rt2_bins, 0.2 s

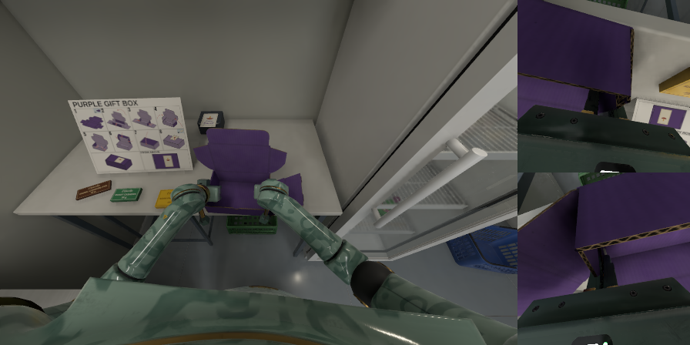R 479 -4 896, 60 3 -80, -4 100 1, 3. L 463 219 901, 67 1 -74, -2 100 -1, 15. Base. Head 5 52. Camera 111 7 1467, 62 6 -78, 9 -100 0

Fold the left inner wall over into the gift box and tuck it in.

0 128 128 128 128 128 128 246 128 125 127 128 128 130 191 128 128 128 128 128
